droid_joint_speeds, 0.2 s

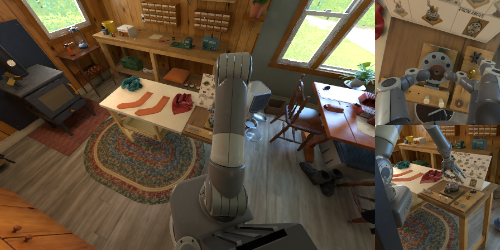R joints 17 43 -11 101 14 22 69, 640 -283 128, 28 -16 -95, -43 -90 2, 29, tips 0 -28 158, 30 100 174, 0 24 160, -30 100 173. Torso joints 865. Base. Camera 12 137 895, 59 -16 -79, -26 -97 0

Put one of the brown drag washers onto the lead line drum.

[0.04, 0.09, 0.05, 0.00, 0.06, -0.12, 0.00, 0.90, 0.000, 0.000, 0.000, 0.000, 0.000, 0.000, 0.000, 0.000, 0.000, 0.000, 0.000, 0.000, 0.000, 0.000, 0.000, 0.00]
